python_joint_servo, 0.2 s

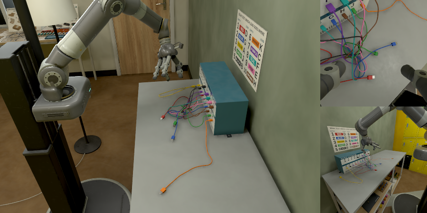R joints -13 43 34 90 153 -92 42, 598 221 265, 20 -50 -84, -64 -72 27, 92, tips 0 -59 176, 30 125 157, 0 57 178, -30 124 157. Torso joints 890. Base. Camera 510 -1015 893, 0 83 -55, 100 -4 -5
arm.servo_j([-0.221, 0.744, 0.601, 1.572, 2.669, -1.610, 0.735])
arm.gripper.move(0.092)
arm.move_thumb(0.000, -0.059, 0.176)
arm.move_index(0.030, 0.125, 0.157)
arm.move_middle(0.000, 0.057, 0.178)
arm.move_ring(-0.030, 0.124, 0.157)
torso.move(0.890)
base.move(0.000, 0.000, 0.000)

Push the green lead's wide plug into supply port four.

arm.servo_j([-0.154, 0.717, 0.598, 1.610, 2.700, -1.520, 0.772])
arm.gripper.move(0.102)
arm.move_thumb(0.000, -0.065, 0.176)
arm.move_index(0.030, 0.124, 0.158)
arm.move_middle(0.000, 0.063, 0.178)
